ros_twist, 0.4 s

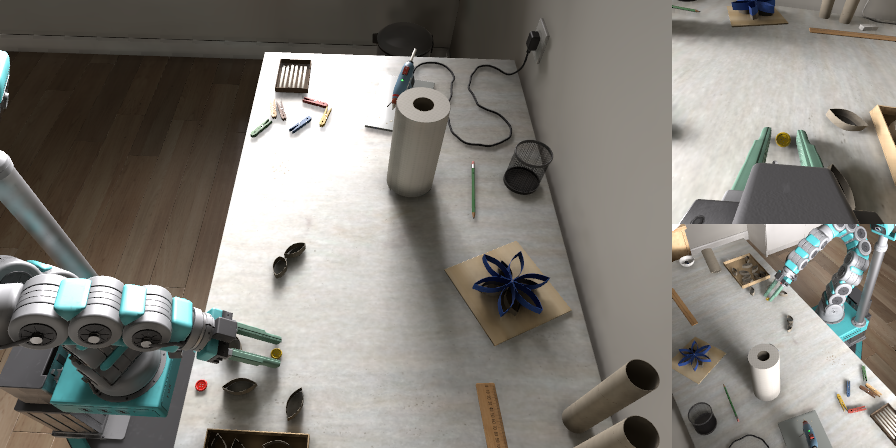R 437 -61 40, 78 5 -63, 7 -100 0, 34. Camera 568 -392 895, -3 59 -81, 100 5 0

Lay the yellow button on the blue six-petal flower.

twist: {linear: {x: 0.002, y: 0.001, z: -0.002}, angular: {x: -0.01, y: 0.00, z: 0.00}}
gripper: {position: 0.028}
